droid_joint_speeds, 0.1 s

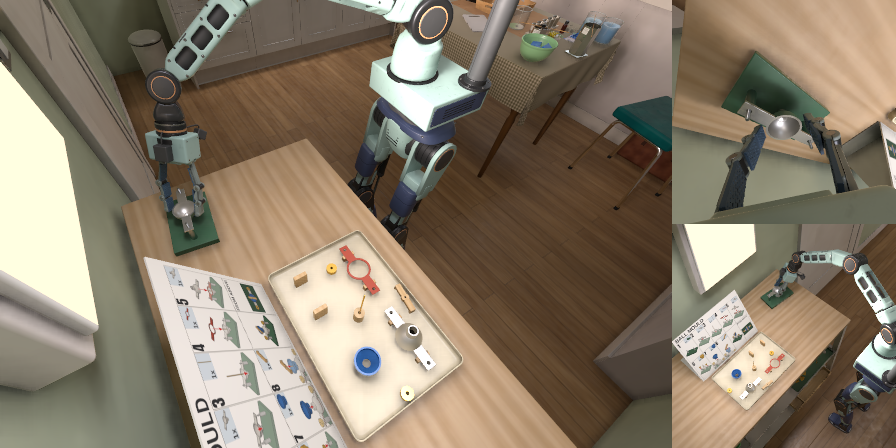R joints 20 67 26 61 -2 41 -59, 744 5 74, 27 32 -91, -74 67 1, 69. Torso joints 449. Base. Camera 698 635 695, -33 -49 -80, -85 53 3

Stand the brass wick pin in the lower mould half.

[0.03, -0.17, 0.01, 0.13, 0.02, 0.03, 0.03, 0.50, -0.001, 0.000, 0.000, 0.00]
